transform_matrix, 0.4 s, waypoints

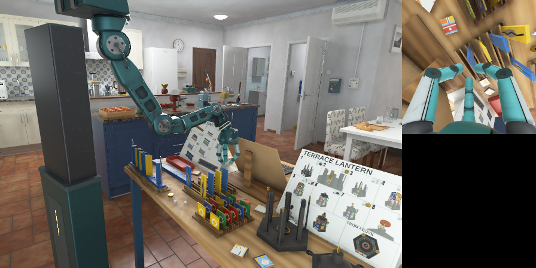R 499 -230 178, 0 0 -100, -27 96 0, 26, tips 0 -21 153, 18 11 152, -19 11 153. Base. Camera -419 -825 589, 75 62 -25, 64 -77 2
matrix: -0.963 -0.271 0.001 0.499 -0.271 0.963 0.002 -0.230 -0.002 0.002 -1.000 0.178; gripper: 0.026; thumb: 0.000 -0.021 0.153; index: 0.018 0.011 0.152; middle: -0.019 0.011 0.153
base: 0.000 0.000 0.000

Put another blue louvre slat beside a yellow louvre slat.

matrix: -0.963 -0.271 0.001 0.497 -0.271 0.963 0.002 -0.230 -0.001 0.002 -1.000 0.139; thumb: 0.000 -0.020 0.153; index: 0.018 0.010 0.153; middle: -0.018 0.010 0.153
